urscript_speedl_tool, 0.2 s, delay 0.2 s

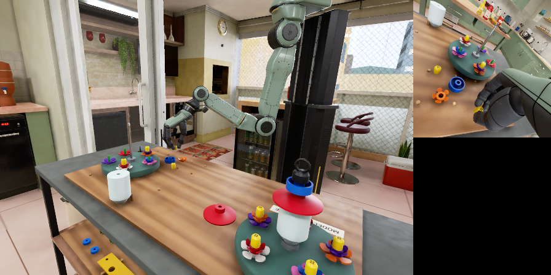R -136 287 907, 0 100 0, -93 0 -37, 7, tips 20 43 149, 30 70 150, 8 68 150, -14 49 76. Base. Camera 345, 1 26 96, 100 -3 0

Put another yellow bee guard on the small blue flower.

speedl(in_tool([0.086, 0.058, -0.034, 0.01, 0.00, 0.66]), a=5)
rq_move(255)
set_thumb([0.001, 0.008, -0.002])
set_index([0.000, -0.008, 0.000])
set_middle([0.000, 0.000, 0.000])
set_ring([0.000, 0.005, -0.014])
set_base([0.000, 0.000, 0.00])
